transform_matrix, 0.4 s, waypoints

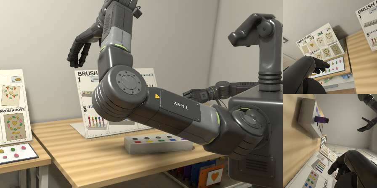R 501 -321 120, 84 25 -48, -17 97 19, 18, tips 15 24 124, 15 71 125, 6 43 74, -10 40 66, -22 39 60. L 499 281 366, 0 0 -100, -100 0 0, 96, tips 15 12 123, 21 -106 124, 4 -106 125, -13 -107 122, -28 -104 102. Base. Camera -176 999 543, 55 -80 -25, -81 -58 8
right matrix: -0.508 -0.171 0.844 0.501 0.082 0.966 0.245 -0.321 -0.857 0.193 -0.477 0.120; gripper: 0.018; thumb: 0.015 0.024 0.124; index: 0.015 0.071 0.125; middle: 0.006 0.043 0.074; ring: -0.010 0.040 0.066; little: -0.022 0.039 0.060
left matrix: 0.000 -1.000 -0.002 0.499 -1.000 0.000 0.001 0.281 -0.001 0.002 -1.000 0.366; gripper: 0.096; thumb: 0.015 0.012 0.123; index: 0.021 -0.106 0.124; middle: 0.004 -0.106 0.125; ring: -0.013 -0.107 0.122; little: -0.028 -0.104 0.102
base: 0.000 0.000 0.000

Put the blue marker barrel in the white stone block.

right matrix: -0.565 0.245 0.788 0.505 0.433 0.901 0.030 -0.368 -0.703 0.358 -0.615 0.111; thumb: 0.015 0.023 0.124; index: 0.015 0.070 0.125
left matrix: 0.000 -1.000 -0.003 0.499 -1.000 0.000 0.001 0.281 -0.001 0.003 -1.000 0.367
